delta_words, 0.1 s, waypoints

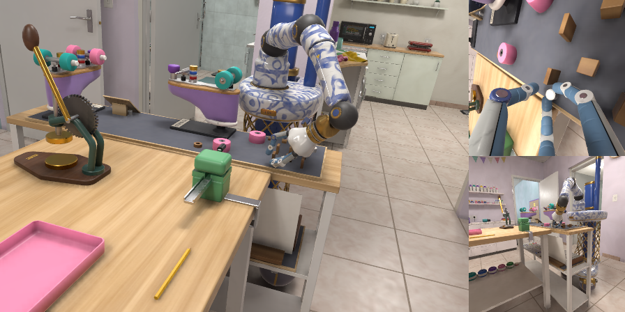R 162 433 1034, -58 71 39, 59 70 -39, 21, tips 0 -23 146, 17 9 149, -11 6 147. Base. Camera 1246, 4 39 92, 100 -10 0

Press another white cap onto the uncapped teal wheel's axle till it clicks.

R left 2 up 17 away 1 tipaway 0 close 13t500500500i492495497m507504497 B500501500
